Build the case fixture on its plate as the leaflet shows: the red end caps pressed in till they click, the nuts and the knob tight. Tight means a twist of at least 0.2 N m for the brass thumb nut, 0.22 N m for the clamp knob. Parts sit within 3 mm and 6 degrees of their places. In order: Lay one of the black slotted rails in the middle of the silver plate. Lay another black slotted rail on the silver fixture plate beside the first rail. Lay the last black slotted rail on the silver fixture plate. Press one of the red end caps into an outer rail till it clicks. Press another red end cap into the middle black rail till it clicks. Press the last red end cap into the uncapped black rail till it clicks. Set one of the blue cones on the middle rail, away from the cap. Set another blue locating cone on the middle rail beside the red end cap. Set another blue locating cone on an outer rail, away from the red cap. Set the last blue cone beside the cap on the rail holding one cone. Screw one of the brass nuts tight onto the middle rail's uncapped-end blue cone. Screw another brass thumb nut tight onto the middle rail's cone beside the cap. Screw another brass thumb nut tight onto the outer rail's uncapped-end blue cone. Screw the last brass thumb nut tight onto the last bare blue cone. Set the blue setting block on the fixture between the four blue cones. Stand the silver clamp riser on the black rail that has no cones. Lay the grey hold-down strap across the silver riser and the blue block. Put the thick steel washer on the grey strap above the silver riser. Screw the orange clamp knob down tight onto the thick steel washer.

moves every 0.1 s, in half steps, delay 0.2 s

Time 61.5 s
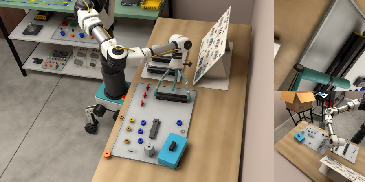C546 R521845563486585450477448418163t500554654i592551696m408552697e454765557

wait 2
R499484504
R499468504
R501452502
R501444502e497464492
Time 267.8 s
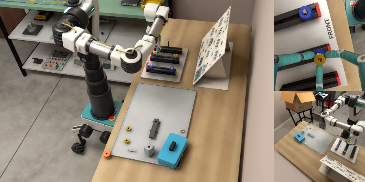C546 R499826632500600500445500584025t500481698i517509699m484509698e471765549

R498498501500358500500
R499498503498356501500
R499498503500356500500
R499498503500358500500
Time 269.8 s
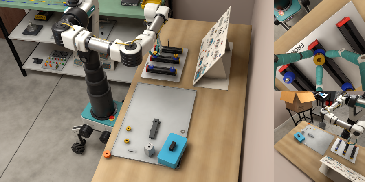C546 R499827632500600499598500521031t500478699i519511699m481511700e471754548

R501498502500452500500
hold
hold
hold
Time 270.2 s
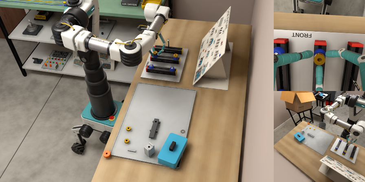C546 R499826632500600500567500574031t500478699i519511699m481511700e471753548

R499498503500504500500t500503500i498499500m503499500
R499498503499506498500t500505500i496497500m505498500
R499498503499508498500m505497500
R499498503498516501500t500505500i496497500m504497500
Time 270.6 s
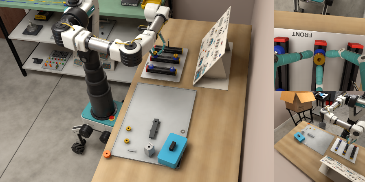C546 R499826632500600500566500575030t500479699i519511699m482510700e471753548

R499498503500550500500t500503499i497498499m503498499
R499500503500590500500t500509497i488494496m511494496
R499500503500618500500t500514494i481490492m518489492
R499498504500628500500t500516494i478490491m520487491
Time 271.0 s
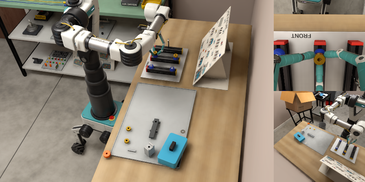C546 R499826632500600500575500566022t500482700i516509700m486509700e471753548

R499498504500632500500m518487492
R499496504499632498500
R499496504499632498500
R499498504500632500500
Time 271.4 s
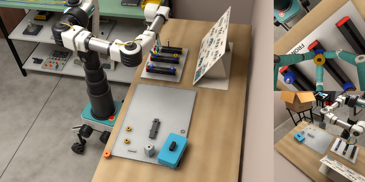C546 R499827632500600500600500498019t500484698i514507699m487508699e471754549

R499498504500632500500
R499498503500632500500
R499496503499632498500
R499496503499632498500
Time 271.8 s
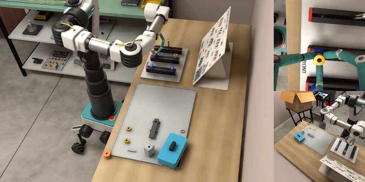C546 R499827632500600500568500427019t500484698i514508699m487508699e471756549

R499496503499632498500
R499496503500632500500e497518497
R501496502500632500500
R501498502500632500500
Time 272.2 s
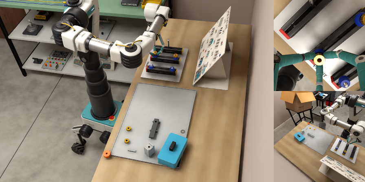C546 R499827632500600499494499400019t500484698i514508699m487508699e471757549

R499496503499632498500i480491492m520487491
R499496503499632498500
R499496503499632498500
R501496502500632500500
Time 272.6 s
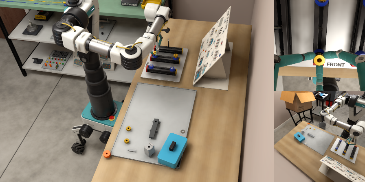C546 R499827633500600500424500435019t500484698i514508699m487508699e471760549

R499496503500632500500
R499496503500632500500
R499496503500632500500
R499496503500630500500
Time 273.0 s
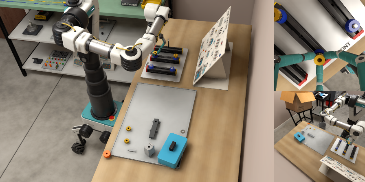C546 R499827633500600500400500509019t500484698i514508699m487508699e471762549

R499496503500630500500
R499496503498632501500
R499496503498632501500
R499496503500624500500
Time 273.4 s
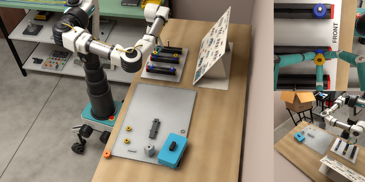C546 R499827633500600500437500578019t500484698i514508699m487508699e470764549

R499496503499588498500
hold
hold
hold
